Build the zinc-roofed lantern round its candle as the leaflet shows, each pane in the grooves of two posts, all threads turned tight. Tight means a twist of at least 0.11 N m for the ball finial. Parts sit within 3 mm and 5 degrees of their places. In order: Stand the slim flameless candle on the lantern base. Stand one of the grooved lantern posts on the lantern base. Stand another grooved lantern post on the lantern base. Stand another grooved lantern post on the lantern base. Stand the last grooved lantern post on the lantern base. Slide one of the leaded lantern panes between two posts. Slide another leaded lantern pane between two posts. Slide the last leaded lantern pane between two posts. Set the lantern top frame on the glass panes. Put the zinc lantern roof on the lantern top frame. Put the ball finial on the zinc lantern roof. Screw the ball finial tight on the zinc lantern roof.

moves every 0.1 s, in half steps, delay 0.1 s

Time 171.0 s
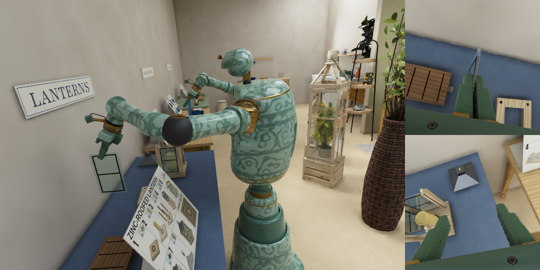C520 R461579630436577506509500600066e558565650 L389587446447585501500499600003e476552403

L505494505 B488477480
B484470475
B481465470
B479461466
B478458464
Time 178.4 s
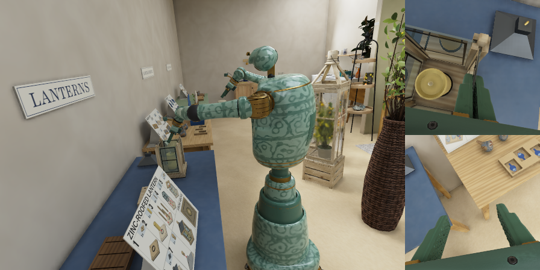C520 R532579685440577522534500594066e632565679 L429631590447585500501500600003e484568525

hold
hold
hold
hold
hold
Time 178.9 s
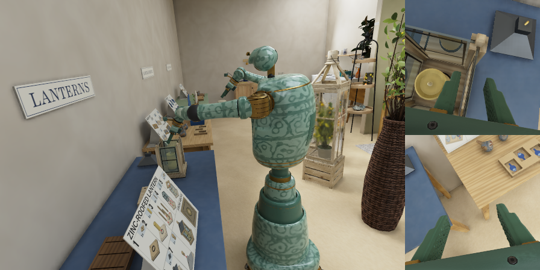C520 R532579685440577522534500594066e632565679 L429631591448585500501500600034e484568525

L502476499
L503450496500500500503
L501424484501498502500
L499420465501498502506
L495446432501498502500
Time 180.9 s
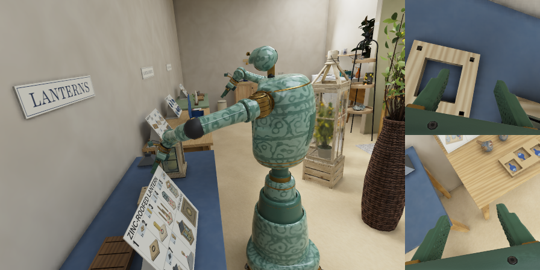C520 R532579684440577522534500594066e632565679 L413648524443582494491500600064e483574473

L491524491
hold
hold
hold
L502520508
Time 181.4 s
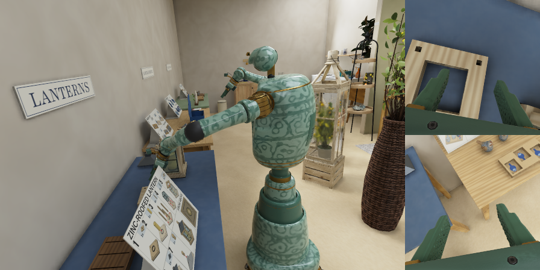C520 R532579684440577522534500594066e632565679 L411655521442581494490500599064e484577474

L503542516
L505558520
L503560516502500499500
L504556509
L502548504
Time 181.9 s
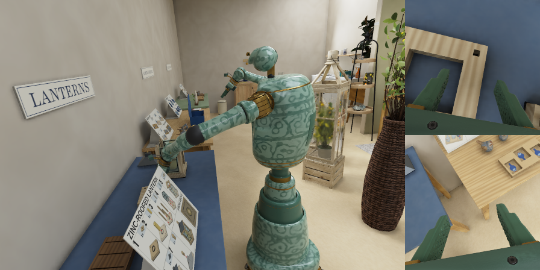C520 R532579685440577522534500594066e632565679 L412667524443582495490499599064e484583480

L501542502
L503536501
L502520499
hold
hold
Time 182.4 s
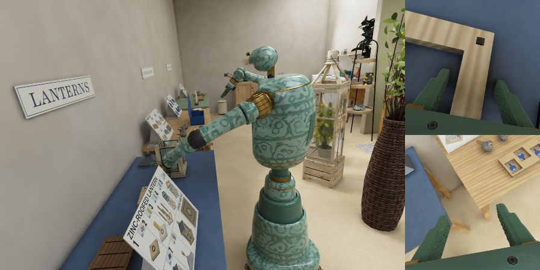C520 R532579685440577522534500594066e632565679 L412676525443582495490499599064e485590485

L500498500500500500460
L500498500500500500460
L500500500500500500460
L500500500500500500490
L500500500500500500490
L500500500500500500490
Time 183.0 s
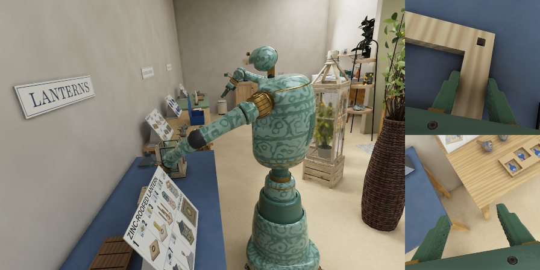C520 R532579684440577522534500594066e632565679 L412676525443582495490499599036e485590485

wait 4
L502478499
L503452501
L500424504
L503408512500502500500e489446476
L507398523e488442484
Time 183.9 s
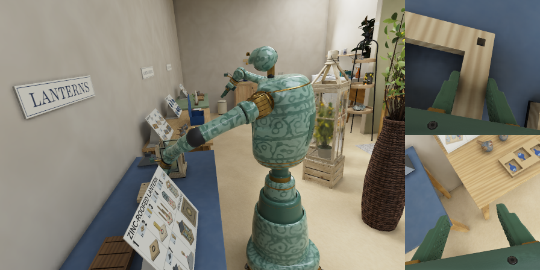C520 R532579684440577522534500594066e632566679 L412668525443582495490499599036e484585481

L508396532498502501500e489444492
L509396538e492448497
L510396540500502500500e491450504
L510396540
L510396540500502500500
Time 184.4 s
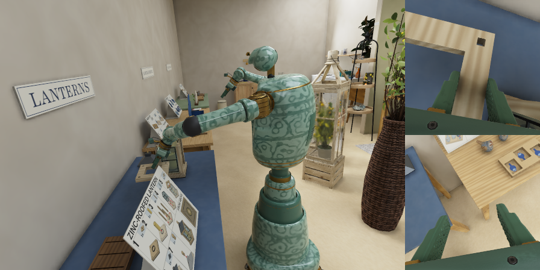C520 R532579685440577522534500594066e632565679 L414641533442581496491499600036e481571478

L510394541
L510396546498504501500
L515412561497506499500
L520434577497506499500
L524460595498508501500
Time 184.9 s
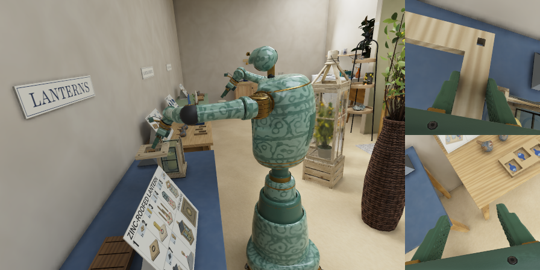C520 R532579684440577522534500594066e632565679 L416616546442582497494499600036e480559483

L526482603501508502500
L528494602500506500500
L526498594500504500500
L519496575
L513496551
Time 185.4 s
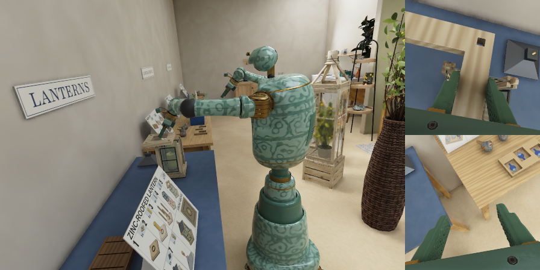C520 R532579685440577522534500594066e632565679 L423611571443582500499500600036e479557504

L508498527
hold
hold
L501496497498502501500
hold
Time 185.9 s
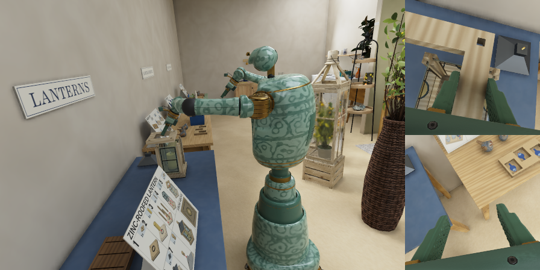C520 R532579684440577522534500594066e632565679 L424611578442582500500499600036e480557510

hold
L510502517
L521506536
L529510553
L529514553
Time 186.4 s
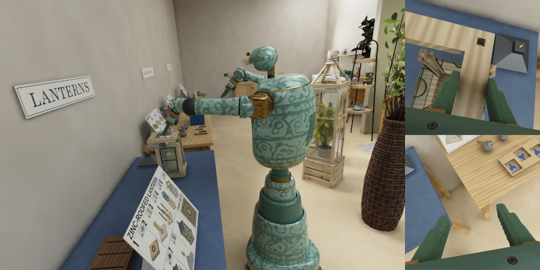C520 R532579684440577522534500594066e632565679 L427612583442582500500500600036e481558516

L520522537
L509526515
L504518503
hold
hold
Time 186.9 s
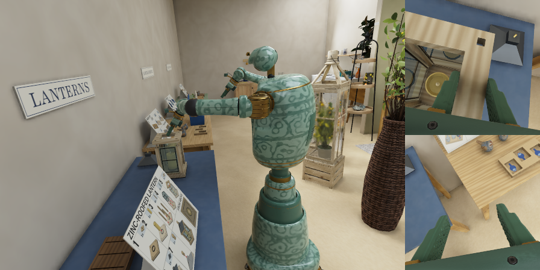C520 R532579684440577522534500594066e632565679 L430617590442581500500500600036e482561521

hold
hold
hold
L502502499e501492506
L502508499e502492504
L502510499e502492504
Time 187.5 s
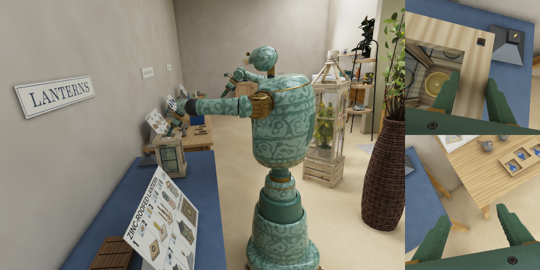C520 R532579684440577522534500594066e632565679 L430618590442581500500500600036e482560521

L501508497e501496502
L500508500e502500504
L500508500
L502508499
L502508499
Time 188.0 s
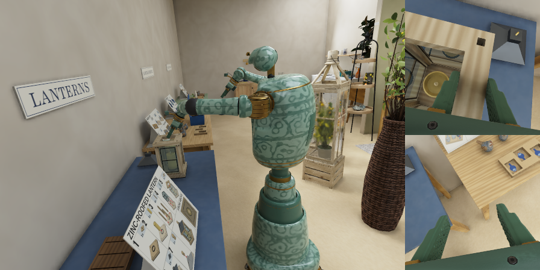C520 R532579685440577522534500594066e632565679 L430621590442581500500500600036e483560522

L502510499
L502510499
L502508499
L502508499
L502498499
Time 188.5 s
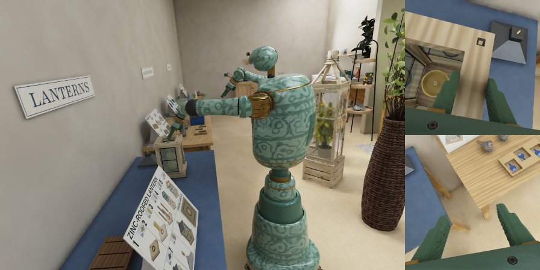C520 R533579685440577522534500594066e632565679 L430623590442582501500500600036e483561522

hold
hold
hold
hold
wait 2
L500498500500500500529
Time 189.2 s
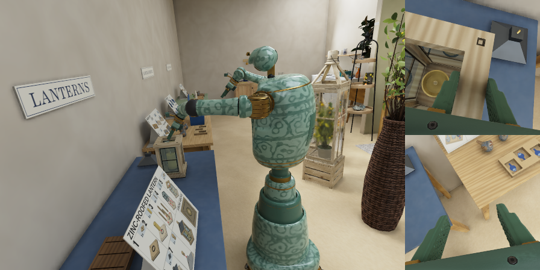C520 R532579685440577522534500594066e632565679 L430623590442581500500500600036e483561522

hold
hold
hold
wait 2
L502480499
L503458496
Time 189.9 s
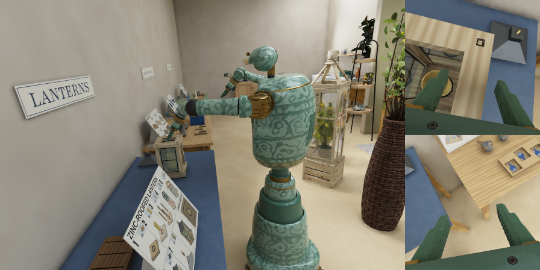C520 R532579685440577522534500594066e632565679 L430623590442581500500500600065e483561522

L504436485500504500500
L505426469500508500500
L510432445501516502500
L514444425501524502500
L517452413499528503500
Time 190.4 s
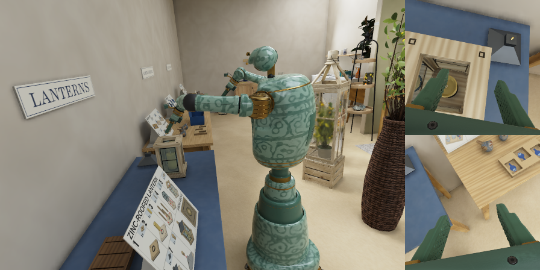C520 R532579685440577522534501594066e632565679 L432608584441581504507499600065e481552512

L518454410499528503500
L519458412499530503500
L519458412501530502500
L519458412501528502500
L519456412501528502500
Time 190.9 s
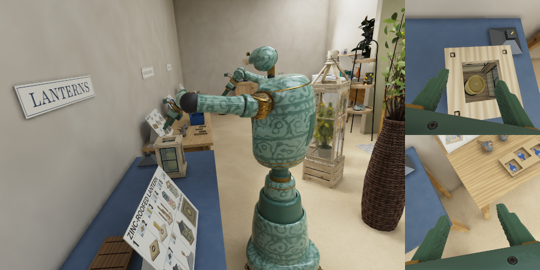C520 R532579685440577522534501594066e632565679 L436596562442579520532499595065e482547480

L519456414499530503500
L519456414499530503500
L518460416501528502500
L516464424501524502500
L512472441500520500500
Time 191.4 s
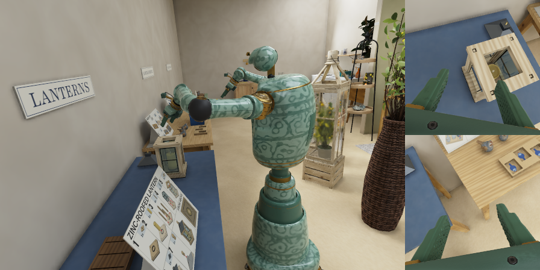C520 R532579684440577522534501594066e632565679 L441584540447577535555500583065e494550453

L509478458500514500500
L505488478500508500500
hold
hold
hold
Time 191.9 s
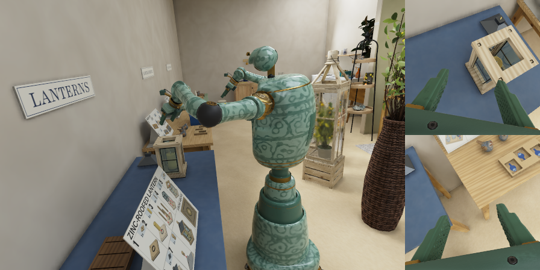C520 R532579684440577522534500594066e632565679 L443580530451577541564500577065e500553444

B501499503
B504498510
B508496521
B513493532
B517491543
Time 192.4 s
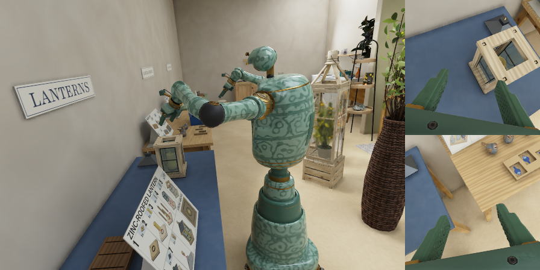C520 R525579684439577519530500595066e627565681 L442580526449577539561500579065e502552443

B521489552
B524488561
B527487568
B529486573
B531485577
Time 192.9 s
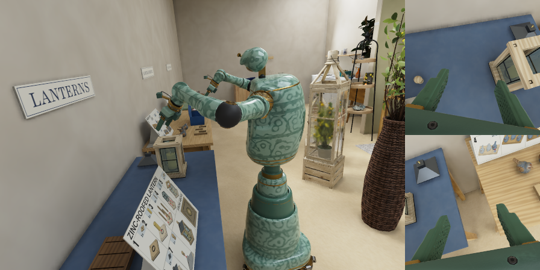C520 R489579676436577506509500600066e592565694 L441580504442577527543500590065e516552436

B532484579
B532484579
B531485577
B530486574
B528486569
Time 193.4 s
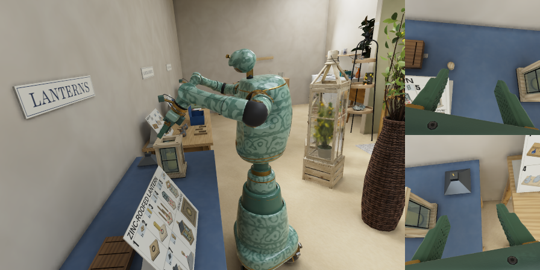C520 R445580655437577488481501598066e538565701 L447580476437577510516500599065e538552432

B525487562
B521489554
B518491545
B514493534
B509495523
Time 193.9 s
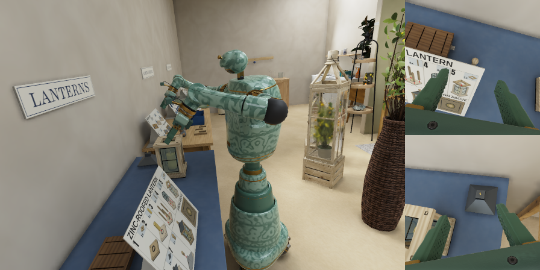C520 R418579632441577475462500593066e498565695 L455580458436577497496500600065e555552433

B504498512
hold
hold
hold
hold
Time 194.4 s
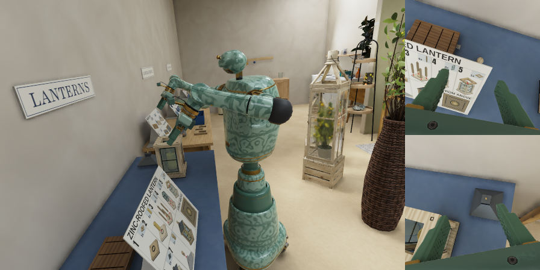C520 R415579628442577473459500591066e490565693 L458580455436577495493500600065e559552433

R490518499500504500500
R480538497501506498500
R468560495501510498500
R460576494501514498500
R455586495501516498500
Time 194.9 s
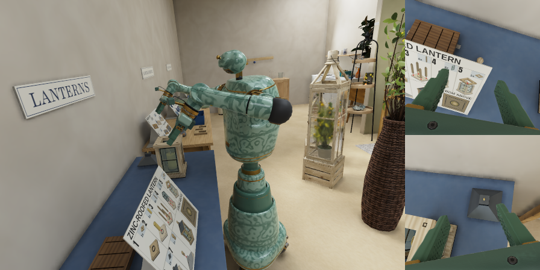C520 R410589627441578477464501593066e488568692 L457580455436577495493500600065e559552433

R453590494501516498500
R451592494501516498500
R451592494501518498500
R451592494501518498500
R451590496501518498500
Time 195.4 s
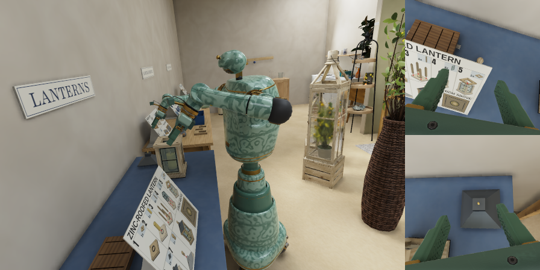C520 R397613626441579486479501598066e482578684 L457580455436577495493500600065e559552433

R451590496501516498500
R451590494500516500500
R456588493502516501500
R460580494503516499500
R468560495501512498500
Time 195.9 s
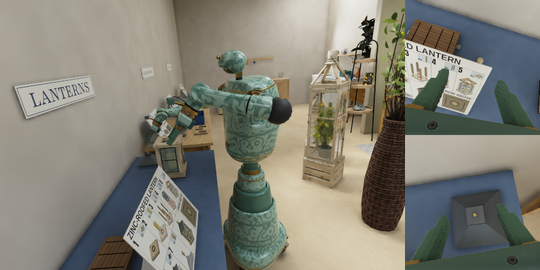C520 R385637625441581496493500600066e475589672 L457580455436577495493500600065e559552433

R477540498500508500500e486510472
R489520501e492500487
hold
hold
hold
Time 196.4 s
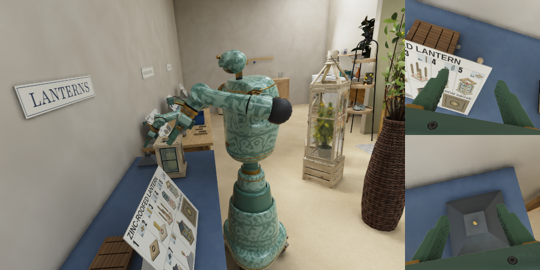C520 R381644624442581499498500600066e472592666 L457580455436577495493500600065e559552433

hold
hold
R500498500
R498498499
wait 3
R501518498
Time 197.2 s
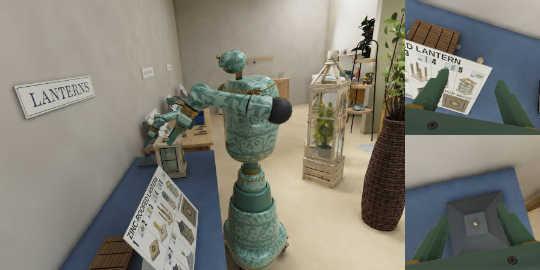C520 R380644624441581499498500600066e472592665 L457580455436577495493500600065e559552433

R501536496
R502548494501500498500
R501548496
R503544499
R503540499
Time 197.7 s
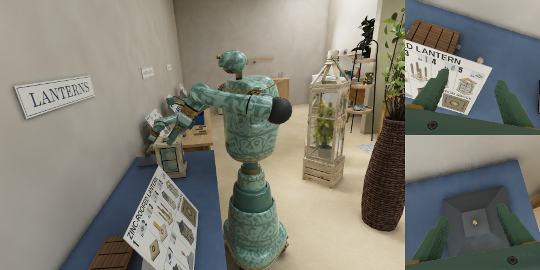C520 R380653623442582499498500600066e472596662 L457580455436577495493500600065e559552433

R502536501
R500530500
R500516500
hold
hold
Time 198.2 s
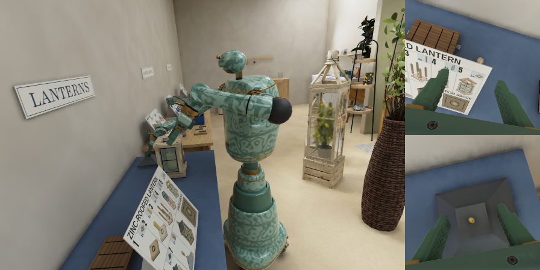C520 R380662623442582499498500600066e473600659 L457580455436577495493500600065e559552433

R502498501500500500460
R502500501500500500460
R500500500500500500460
R500500500500500500490
R500500500500500500490
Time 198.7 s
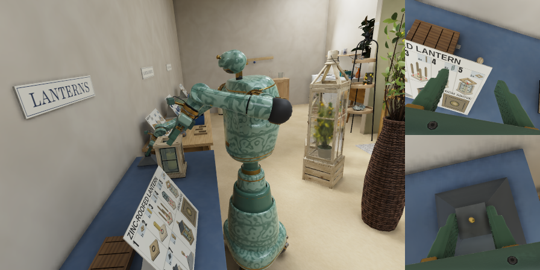C520 R381662623442582499498500600040e473600659 L457580455436577495493500600065e559552433

R500500500500500500490
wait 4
R500480500
R500456500
R501426498497494503500
R503408492494488504500
R505400487493480508500
R502400482490472509500
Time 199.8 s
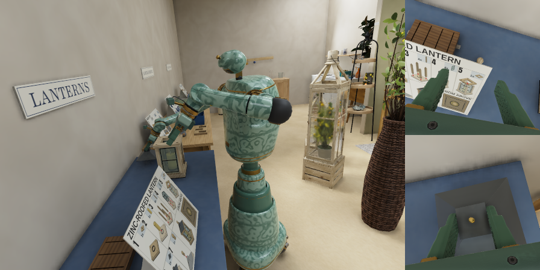C520 R381649622441581495494502600040e473594665 L457580455436577495493500600065e559552433

R505402479490466511500
R507402475490464511500
R510400472492464512500
R513400469492464510500
R516402465494464511500
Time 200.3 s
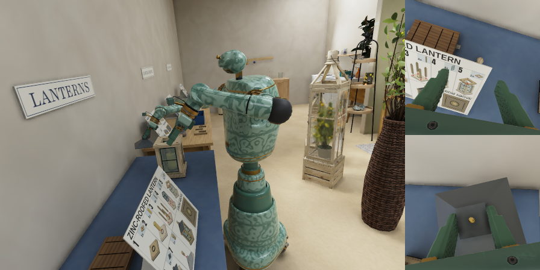C520 R382624616439574471466508594040e475586673 L457580455436577495493500600065e559552433

R518408466497462509500
R525418464497462508500
R530430462497462508500
R535448459500462506500
R540460459502462505500
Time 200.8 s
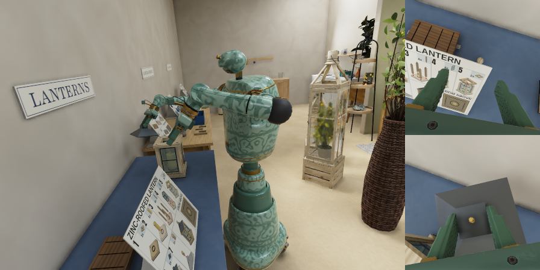C520 R388602607447569450436507577040e474579676 L457580455436577495493500600065e559552433

R543470456505464504500
R545478454507464505500
R546486452508462503500
R544488452508462501500
R543494449509464499500
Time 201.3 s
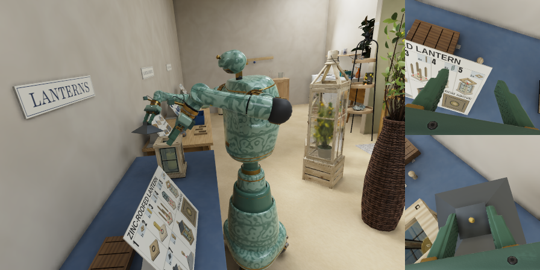C520 R400595594466570437412501548040e471575673 L457580455436577495493500600065e559552433

R544498447511466498500
R544500446511464498500
R544502446511464498500
R541504449511468498500
R537502454511470498500
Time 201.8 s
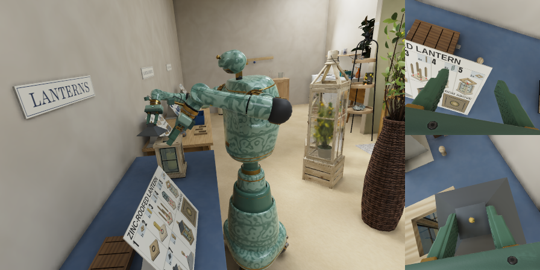C520 R410595582486576437402499521040e466573666 L457580455436577495493500600065e559552433

R530502464509476499500
R522500474506482500500
R513500488
hold
R502498501
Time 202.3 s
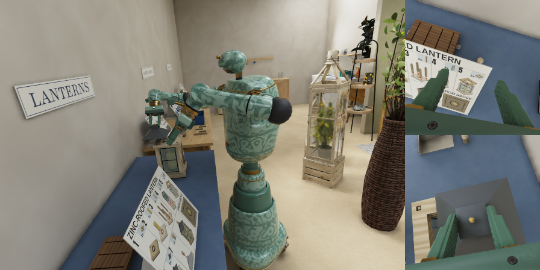C520 R416596573499581441400500501040e462570659 L457580455436577495493500600065e559552433

hold
R504498499
R519500500
R535502502501500498500
R551504501
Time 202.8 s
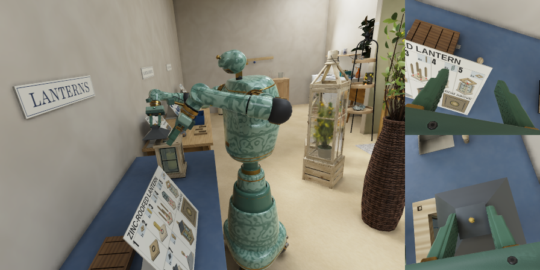C520 R418596573499581441400499502040e462571659 L457580455436577495493500600065e559552433

R559504499499498497500
R559508499
R553510499499498497500
R535518502
R515522501
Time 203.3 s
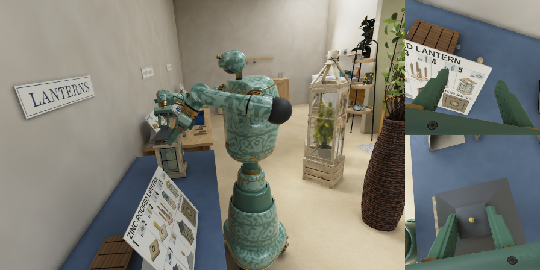C520 R432599573500581441400501501040e466574666 L457580455436577495493500600065e559552433

R504516501
R502506501
hold
hold
hold
R499502502
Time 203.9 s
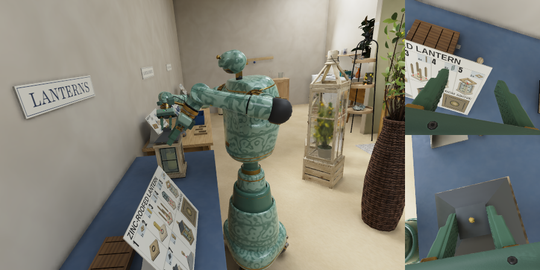C520 R434602573501581441400502501040e467575666 L457580455436577495493500600065e559552433

R499506502
R500508500
R500508500
R502510501
R502510501
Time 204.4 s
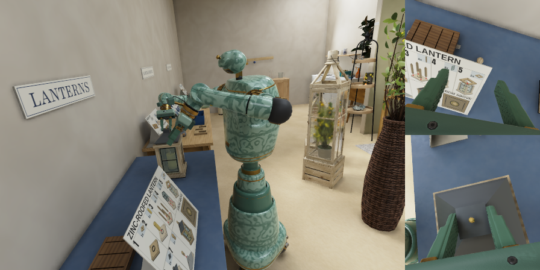C520 R433604573501581441400502501040e467576667 L457580455436577495493500600065e559552433

R502508501
R502498501500500500500
R500498500
hold
hold
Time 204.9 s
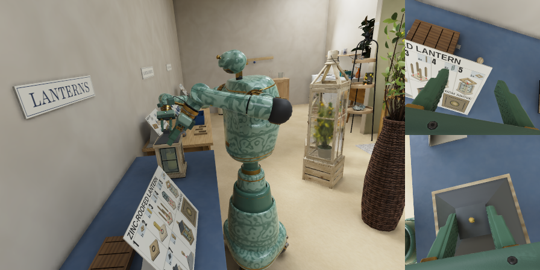C520 R433605573500581441400501501040e467577667 L457580455436577495493500600065e559552433

hold
hold
R500498500500500500527
hold
hold
R502500501
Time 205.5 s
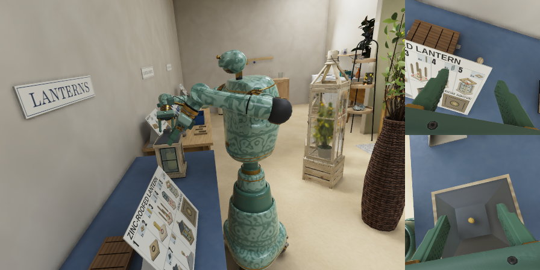C520 R433605573500581441400501501067e467577667 L457580455436577495493500600065e559552433

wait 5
R502500501
hold
hold
R502496501
R502484501
R500466500
R500452500
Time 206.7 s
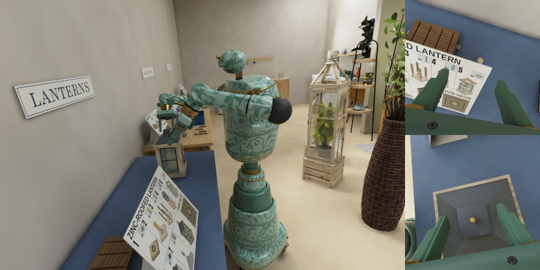C520 R434603573500581441400501501067e467576667 L457580455436577495493500600065e559552433

R502444501
R502450501
R500462500
R500480500
hold
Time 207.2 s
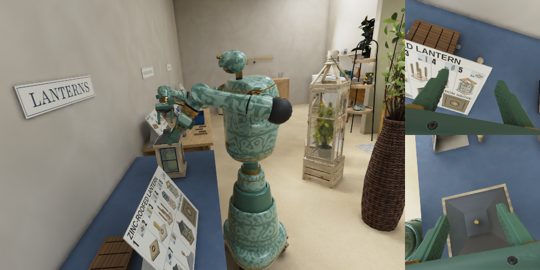C520 R433591573500581441400501501067e465570666 L457580455436577495493500600065e559552433

hold
hold
B501504499
B503510497
B504518495
B506525493
